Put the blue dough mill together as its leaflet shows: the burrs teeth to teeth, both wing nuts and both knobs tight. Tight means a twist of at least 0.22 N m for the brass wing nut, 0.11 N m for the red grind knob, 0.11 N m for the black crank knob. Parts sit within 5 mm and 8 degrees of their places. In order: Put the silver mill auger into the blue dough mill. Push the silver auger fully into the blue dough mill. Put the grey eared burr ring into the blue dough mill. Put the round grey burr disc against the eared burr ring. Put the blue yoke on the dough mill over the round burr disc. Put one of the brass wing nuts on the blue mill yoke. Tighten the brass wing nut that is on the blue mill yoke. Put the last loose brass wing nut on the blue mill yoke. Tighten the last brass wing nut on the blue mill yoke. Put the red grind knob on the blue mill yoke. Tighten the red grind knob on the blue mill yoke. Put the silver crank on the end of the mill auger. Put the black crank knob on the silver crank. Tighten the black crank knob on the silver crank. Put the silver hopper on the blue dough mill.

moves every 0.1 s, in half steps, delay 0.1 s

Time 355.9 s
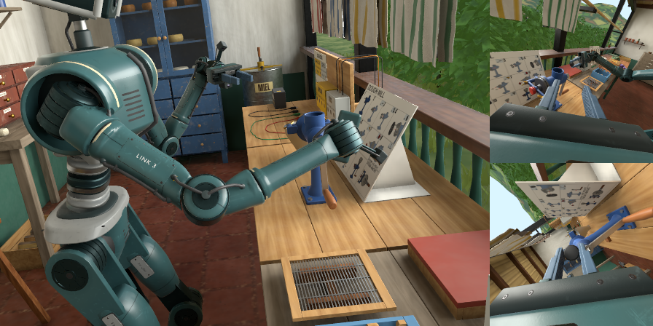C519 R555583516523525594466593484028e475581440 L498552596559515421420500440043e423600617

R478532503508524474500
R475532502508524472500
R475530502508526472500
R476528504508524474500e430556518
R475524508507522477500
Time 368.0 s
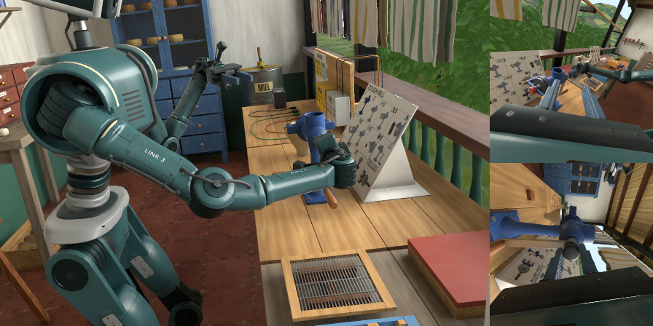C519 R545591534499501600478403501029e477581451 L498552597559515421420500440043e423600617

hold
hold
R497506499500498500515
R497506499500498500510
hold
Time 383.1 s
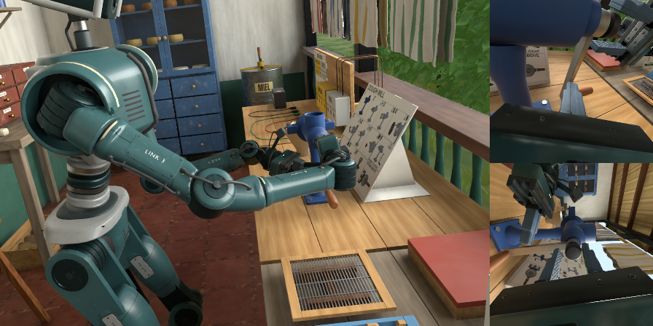C519 R544592534498501600483401500039e476582451 L542615540584525452451500413000e423613570

R500500500500500454500
R500500500501500411500
R498500501502500388500
R500500500502498384500
R500500500501498384500
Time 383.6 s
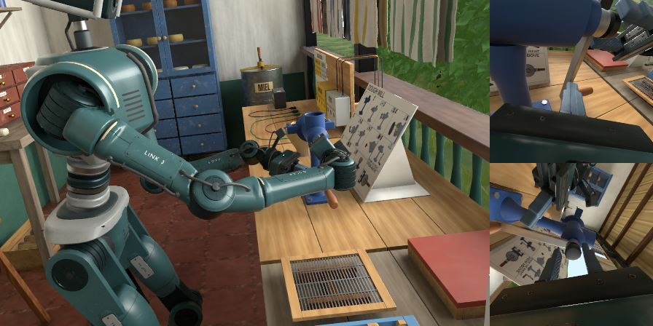C519 R544592534499501600436423500039e476583452 L542615540584525452451500413000e423613570

R502500499501500384500
R500500500502500384500
R500500500502500384500
R501500502500500382500
R500500500500500382500
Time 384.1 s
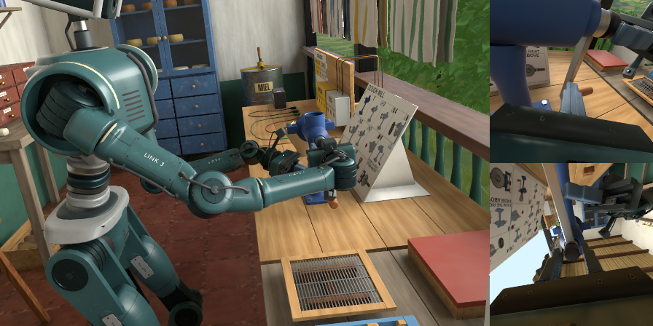C519 R544592534498501600401516498039e475584454 L542615540584525452451500413000e423613570

R500500500502500384500e496506514
R500500500502498384500
R500500500501500384500
R500500500501500384500
R500502500502500384500
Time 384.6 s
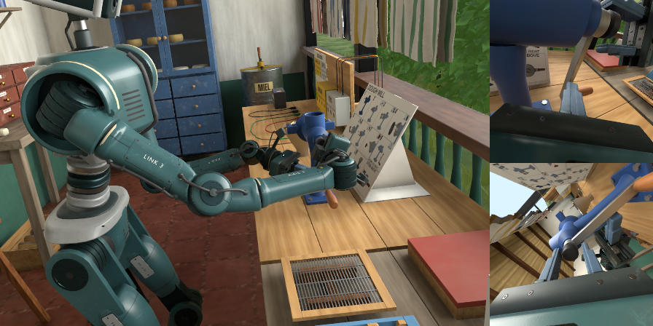C519 R544592534498501600474597498039e474585457 L542615540584525452451500413000e423613570

R502500499502500382500
R502500499502500382500
R500500500500500382500
R500500500501500384500
R500500500501498384500
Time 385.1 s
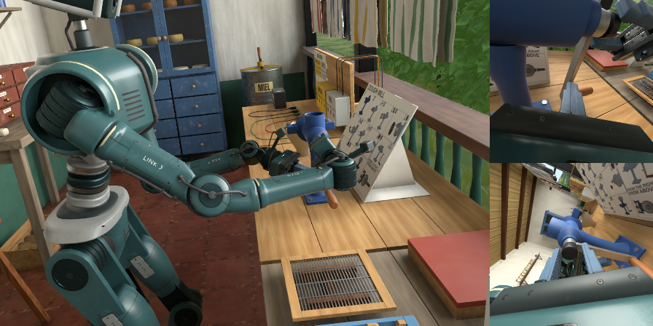C519 R544592534498501600563577500039e474586458 L542615540584525452451500413000e423613570

R500500500502498384500e498504513
R500500500502500384500
R500502500501500384500
R500498500500500382500
R500498500502498382500
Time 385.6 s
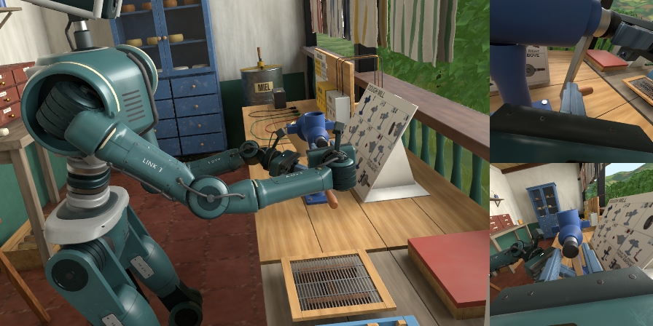C519 R544592534498501600599485502039e473587460 L542615540584525452451500413000e423613570

R500500500502498382500
R500500500501500384500
R500502500501500391500
R500500500501500430500
R500500500502500472500
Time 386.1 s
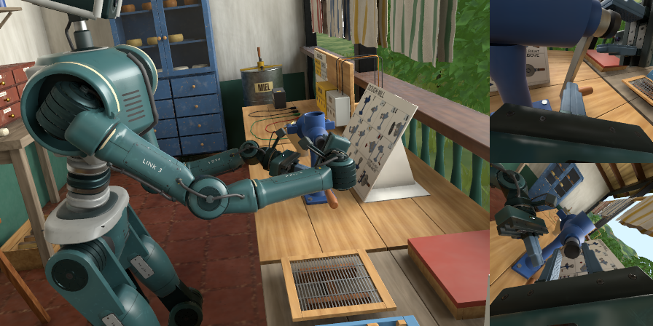C519 R544592534498501600538407502039e473587461 L542615540584525452451500413000e423613570

R500500500501500496500
R500500500500500500478
hold
hold
hold
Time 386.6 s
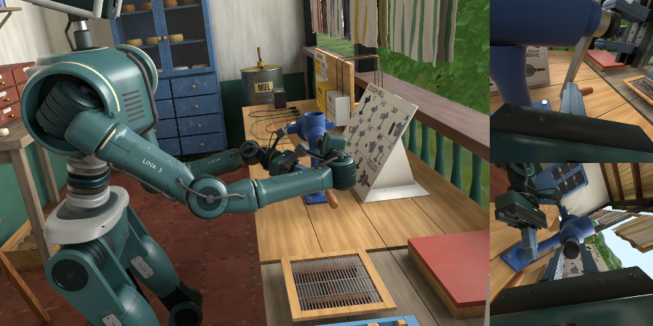C519 R544592534499501600526403501029e473587461 L542615540584525452451500413000e423613570

R500504500499500509500
R500504500498500547500
R500504500497500589500e501498502
R500504500498500612500
R500504500498500618500
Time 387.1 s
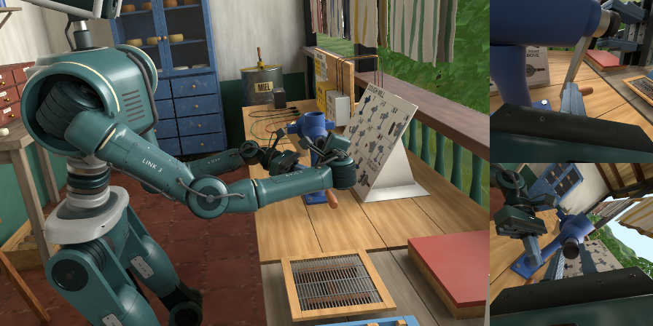C519 R544592534499501600554416501028e473587461 L542615540584525452451500413000e423613570

R500504500498500618500
R500504500498500618500
R500504500499500616500
R502502499498500618500
R502502499498500618500
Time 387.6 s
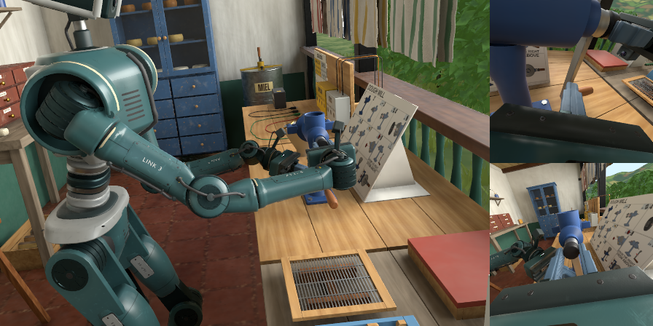C519 R544592534498501600600504502028e473586459 L542615540584525452451500413000e423613570

R502504499498500616500e499500498
R502504499498500616500
R502504499498500618500
R502504499498500618500
R504504499498500618500
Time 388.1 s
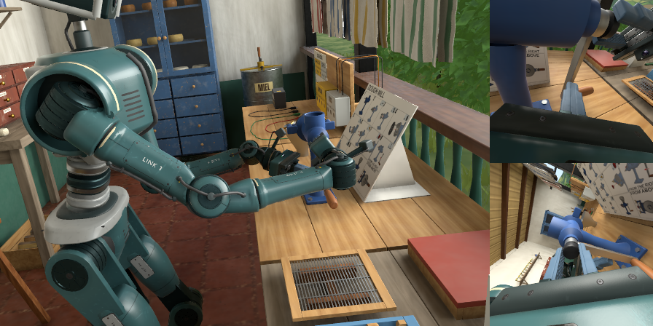C519 R544592534498501600537593500028e474586458 L542615540584525452451500413000e423613570

R504504499498500618500
R504506499498502618500
R504506499498502618500
R504506499498502618500e499498498
R502508499498502618500
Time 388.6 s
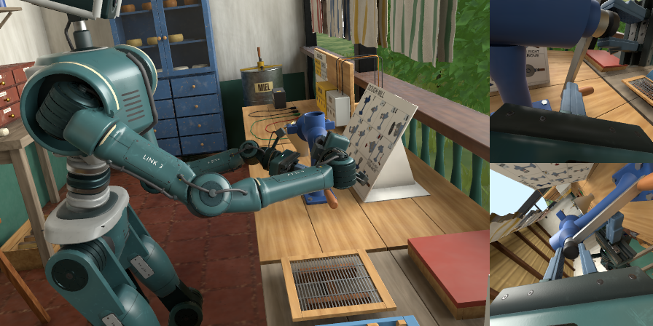C519 R544591534498501600447585498028e475585456 L542615540584525452451500413000e423613570

R502508499498502618500
R502508499498500618500
R502508499496500619500
R502508499496500619500
R500508500496500617500
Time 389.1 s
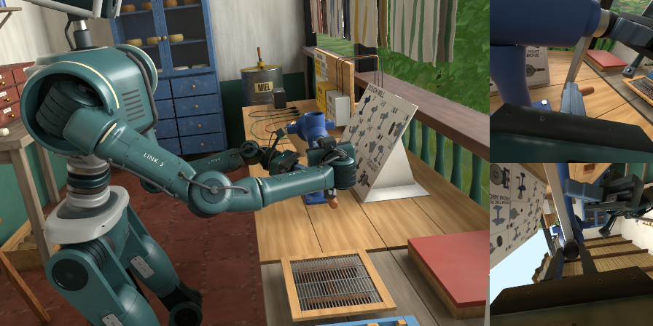C519 R544591534498500600400496498028e475584454 L542615540584525452451500413000e423613570

R500508500496500617500
R500508500498500616500e503498495
R497508499498500618500e503498495
R497508499498498610500e503494495
R497508499498498572500
